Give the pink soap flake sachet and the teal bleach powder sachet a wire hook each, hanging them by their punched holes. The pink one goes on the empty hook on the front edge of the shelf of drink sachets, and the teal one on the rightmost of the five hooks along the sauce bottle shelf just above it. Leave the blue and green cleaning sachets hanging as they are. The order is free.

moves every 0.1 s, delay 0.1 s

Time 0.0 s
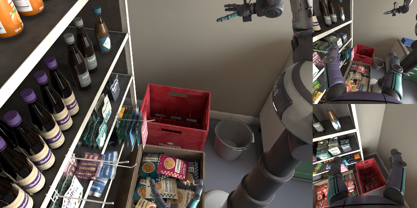C549 R564618459419540542546498589083t500450596i508549597m492549597e584554413 L511625299501517598600491500083t500550596i508451597m492451597e557587255

hold
R500501500 L500501500
R500504500e500504500 L500504500e500504500
R500508500e500508499 L500508500e500508500
R501511500e500512499 L500511500e501512500
R501515500e500516499 L500515500e501516500
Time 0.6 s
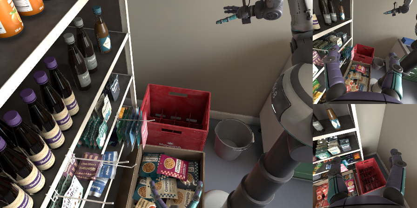C549 R564621459419540542546498589083t500450596i508549597m492549597e584556413 L511628299501518598600491500083t500550596i508451597m492451597e557589255

R500519500e500519500 L500519500e500519500
R500522500e500521502 L500522500e499521500
R500525500e499523505 L500525500e499522500
R500524500e499522504 L500524500e499522500
R500520500e500520501 L500520500e500520500
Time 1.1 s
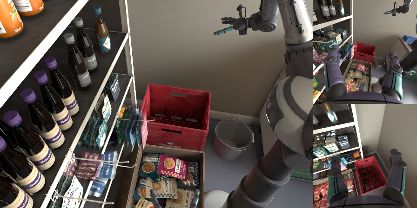C549 R564633458419540542546498589083t500450596i508549597m492549597e583567414 L511640299501517598600491500083t500550596i508451597m492451597e557600255

R500519500e500519500 L501518500e500519500
R501518500e500519499 L501518500e501518500
R501519500e500519499 L500519500e500519500
R500520500e500520500 L500520500e500520500
R500519500e500520500 L500519500e500520500
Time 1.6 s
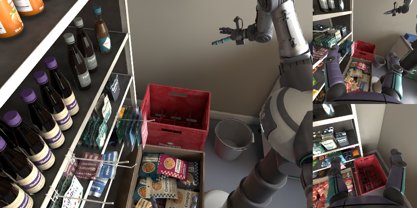C549 R564643458419540542546498589083t500450596i508549597m492549597e583578415 L511650299501518598600491500083t500550596i508451597m492451597e557611255

R500518500e500519499 L500518500e500519500
R500520500e500520501 L500520500e500520500
R500520500e500520501 L501520500e500520500
R500519500e500519500 L500519500e500519500
R501518500e500519499 L500518500e500519500
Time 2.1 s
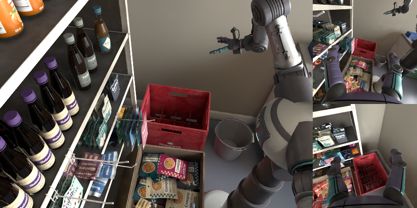C549 R564655458419540542546498589083t500450596i508549597m492549597e583589415 L512662299501517598600491500083t500550596i508451597m492451597e557622255

R501518500e501519499 L500518500e501519500
R500520500e500520500 L500520500e500520500
R500520500e500520500 L500520500e500520500
R500520500e500520500 L500520500e500520500
R500519500e500520499 L501519500e500519500
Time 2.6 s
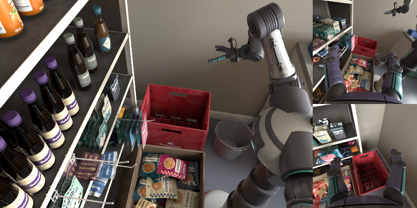C549 R564665458419540542546498589083t500450596i508549597m492549597e583600415 L511672299501517598600491500083t500550596i508451597m492451597e557633255

R500520500e500520500 L501519500e500519500
R500520500e500520500 L500520500e500520500
R500520500e500520500 L500520500e500521500
R500519500e500520499 L500519500e501520500
R501519500e500520499 L500519500e500520500
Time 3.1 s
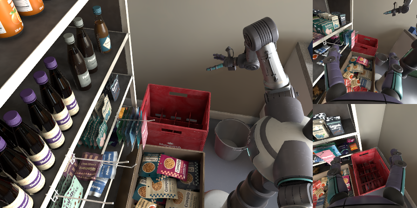C549 R563677458419540542546498589083t500450596i508549597m492549597e583612415 L511684299501517598600491500083t500550596i508451597m492451597e557644255

R501521500e500521501 L500521500e500521500
R500520500e500520500 L500520500e500520500
R500519500e500520500 L500519500e500520500
R500519500e500519500 L501519500e500519500
R500518500e500519499 L501518500e501519500
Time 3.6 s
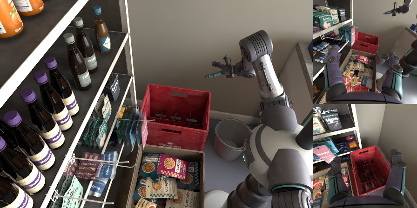C549 R564688458419540542546498589083t500450596i508549597m492549597e583623415 L511695299501517598600491500083t500550596i508451597m492451597e557655255

R500515500e501517496 L500515500e502518500
R500511500e501514495 L500511500e502514500
R500507500e501509497 L500507500e501509500
hold
hold
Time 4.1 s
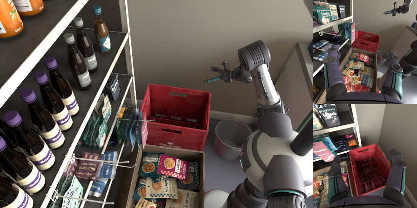C549 R563695458419540542546498589083t500450596i508549597m492549597e584631413 L511702299501518598600491500083t500550596i508451597m492451597e558664255

hold
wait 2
R500501501501500499500
R498504502503499497500e500501502
R494507504505497495500e502501505
R489511505508495492500e503502507
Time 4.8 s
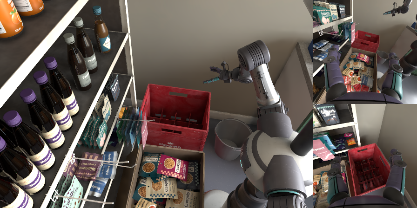C549 R563696459420541542544494589083t500450596i508549597m492549597e584631413 L511702299501517598600491500083t500550596i508451597m492451597e557664255

R484514506512494489500e503503508
R480517506514492487500e504503510
R476518504515490485500e504504512
R471518501515488483500e505504513
R466516496515486483500e506505513
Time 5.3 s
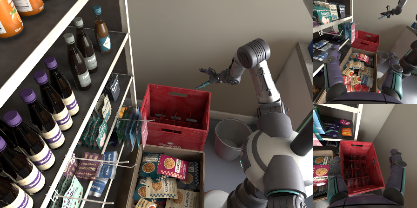C549 R552705462424550542525463590083t500450596i508549597m492549597e586633418 L511702299501518598600491500083t500550596i508451597m492451597e558664255

R462513491514483484500e507506514
R461509485512481484500e508506514
R461504479509478484500e509507515
R463499474505476485500e510508516
R470494472501475487500e511509516
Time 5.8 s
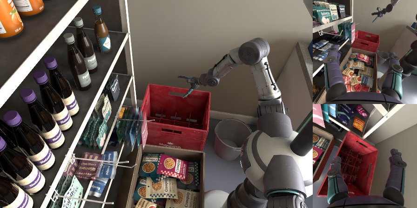C549 R533710455428563530484444581083t500450596i508549597m492549597e589637426 L511702299501518598600491500083t500550596i508451597m492451597e557664255

R479491473498475489500e512509516
R487488475495476491500e511510515
R493486478494477493500e511510513
R497485481493479495500e509509511
R499485484494482497500e507508510
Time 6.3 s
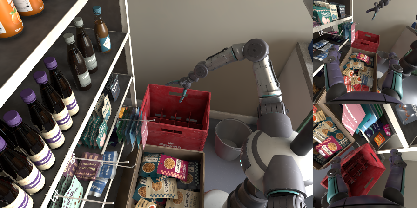C549 R522705440436576495440454565083t500450596i508549597m492549597e595641434 L511702299501517598600491500083t500550596i508451597m492451597e557664255

R501486487495485499500e506507508
R502489491496488500500e505505505
R502493495497492500500
R501497498
R500499499
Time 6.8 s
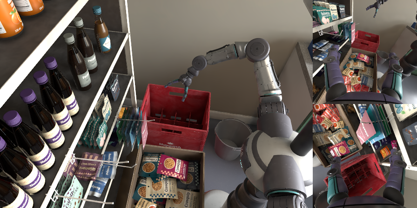C549 R522698433442576472423461551083t500450596i508549597m492549597e598645438 L511702299501517598600491500083t500550596i508451597m492451597e557664255

hold
hold
hold
R494503496500499500500t500503500i500497500m500497500
R486506491501498500500t500507500i500493500m500493500
R481508488501497499500t500510500i500490500m500491500
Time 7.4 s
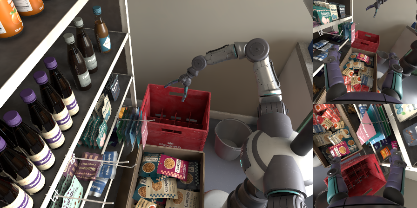C549 R521698432442576471423461550083t500451596i508548597m492548597e597645438 L512702299501518598600491500083t500550596i508451597m492451597e557664255

R479510486501496498500t500511500i500490500m500490500
R479510485501496499500t500509500i500490500m500490500
R479509485502497499500t500507500i500489500m500489500
R479509488502497499500t500505500i500489500m500489500
R480508490501497499500t500505500i500489500m500489500
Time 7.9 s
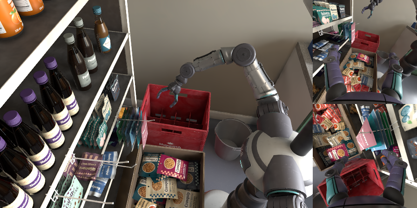C549 R510704425446579470419462544056t500465596i508533597m492533597e584647434 L511702299501518598600491500083t500550596i508451597m492451597e557664255

R483507491501497500500t500506500i500489500m500489500
R485507493501498500500t500507500i500489500m500489500
R486506495t500508500i500494500m500494500
R487505496500498499500t500508499i500494499m500494499
R488505496t500509499i500496499m500495499
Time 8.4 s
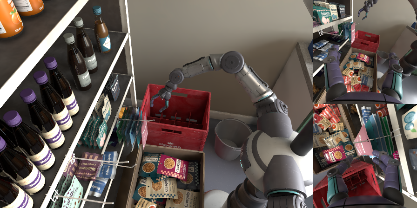C549 R500708420448580469417462540032t500474597i508518597m492518597e574652429 L511702299501518598600491500083t500550596i508451597m492451597e557664255

R488505496501499500500t500505500m500496500
R489505497501499500500t500505500i500498500m500498500
R491504497501499500500t500505500
R494502498500499500500t500507498i500495499m500495498
Rt500501500i500499500m500499500
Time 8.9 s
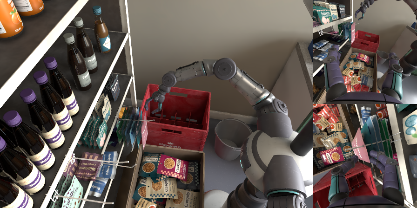C549 R494711418450581468415462537019t500484596i508514597m492514597e567657426 L511702299501518598600491500083t500550596i508451597m492451597e557664255

Rt500500501i500501500m500501500
Rt500499501m500502501
R500501500
R496506501
R492512501501500500500
R491516501
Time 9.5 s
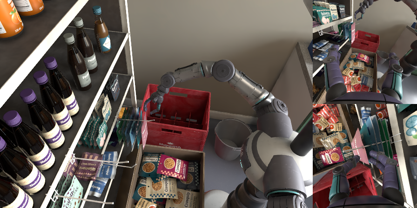C549 R492712418450580468415462537016t500486596i508513596m492513597e566659425 L511702299501518598600491500083t500550596i508451597m492451597e557664255

R492518501
R495516501
R497514501
R498512501
R499511500
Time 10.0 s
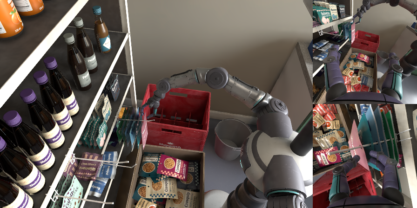C549 R489721419450581468415462536016t500486596i508514596m492513597e562667424 L511702299501518598600491500083t500550596i508451597m492451597e557664255

R500506500
hold
hold
Rt500504500i500497500m500496500
Rt500505500i500496500m500495500
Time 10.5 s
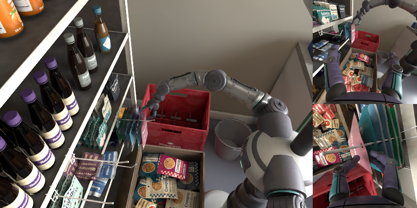C549 R488724419450581468415462537016t500486596i508514596m492513597e561669423 L511702299501517598600491500083t500550596i508451597m492451597e557664255

Rt500505500i500496500m500495500
Rt500505500i500496500m500495500
Rt500505500i500496500m500495500
Rt500505500i500496500m500495500
Rt500505500i500496500m500495500
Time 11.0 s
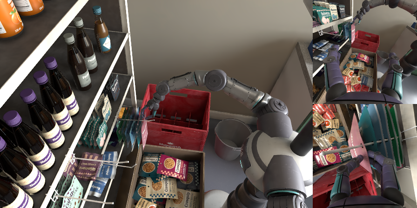C549 R488724419450581468415462537005t500492596i508509597m492507597e561669423 L511702299501518598600491500083t500550596i508451597m492451597e557664255

Rt500500499i500495500m500499499
Rt500505498i500497499m500496498
Rt500509495i500495497m500494496
Rm500495498
Rm500494498
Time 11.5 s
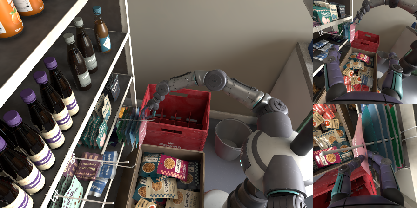C549 R488724419450581468415462537000t500495596i508506597m492504597e561669423 L511702299501517598600491500083t500550596i508451597m492451597e557664255

Rt500507497i500495498
hold
hold
hold
R505498499500499498500
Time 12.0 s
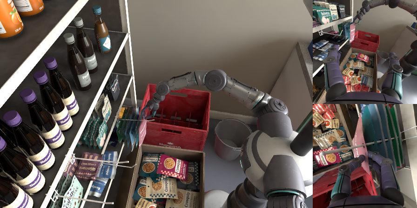C549 R488724419450581468415462537000t500495596i508506597m492504597e561669423 L511702299501518598600491500083t500550596i508451597m492451597e557664255

R511497497499499497500
R513496497499499497500
R514495498499498497500m500493497
R514493497t500507497
R513492497500499499500
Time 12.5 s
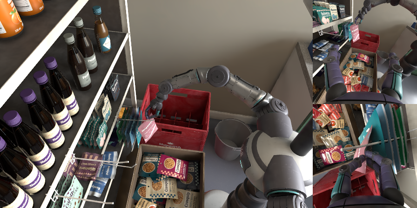C549 R494723418455583466413466535000t500496596i508506596m492505598e564665426 L511702299501517598600491500083t500550596i508451597m492451597e557664255

R513492498500499499500
R513492498
R513491497499500498500
R513491497499499497500
R513492498
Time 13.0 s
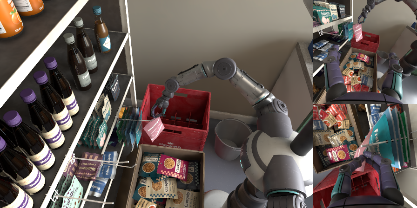C549 R501718416457583465411469534000t500495596i508504596m492506598e569657428 L511702299501518598600491500083t500550596i508451597m492451597e557664255

R512493498500499498500
R507496499
R502499499
Rm500493497
hold
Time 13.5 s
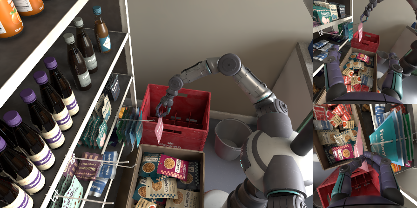C549 R506716415460585464410472533000t500496596i508504596m492505597e572654429 L511702299501517598600491500083t500550596i508451597m492451597e557664255

hold
hold
hold
hold
Rt500510495
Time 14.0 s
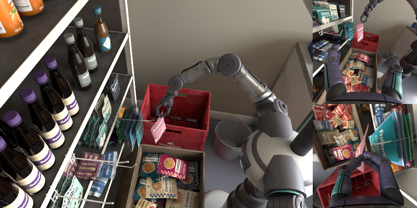C549 R505716415460585464410472533000t500493597i508503595m492501595e572654429 L511702299501517598600491500083t500550596i508451597m492451597e557664255

hold
R502499495
R504499485500501500500t500511495
R505500475499502500500m500497500
R504500468499503500500t500510495
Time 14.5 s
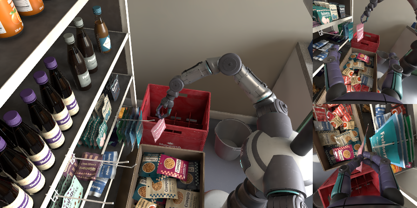C549 R506716412460584464410472534000t500492598i508502595m492502595e572652428 L511702299501518598600491500083t500550596i508451597m492451597e557664255

R501500463499504500500
R497500459499504500500
R495500458499504499500
R493500457499504499500
R492500457499504500500
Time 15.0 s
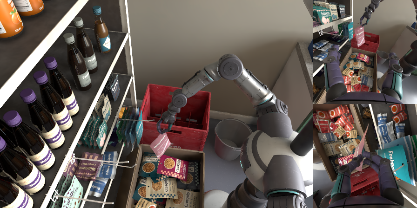C549 R506716394458584466412472540000t500492598i508502595m492502595e567646416 L511702299501518598600491500083t500550596i508451597m492451597e557664255

R492500458499503500500
R491499460498503499500t500509496
R487499464498504499500
R483499470499503500500
R481500476500502500500
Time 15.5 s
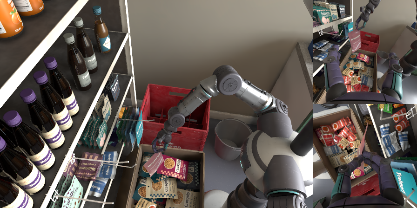C549 R501716371457584467415475546000t500494597i508502595m492502596e561647397 L511702299501518598600491500083t500550596i508451597m492451597e557664255

R482500482499502500500
R485499487499502500500
R490499492
R496499496i500499500
hold
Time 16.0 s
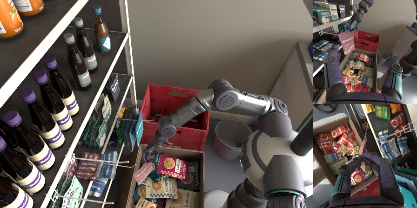C549 R492716359456584468417476550000t500495597i508503595m492503597e557653388 L511702299501517598600491500083t500550596i508451597m492451597e557664255

hold
hold
hold
hold
hold
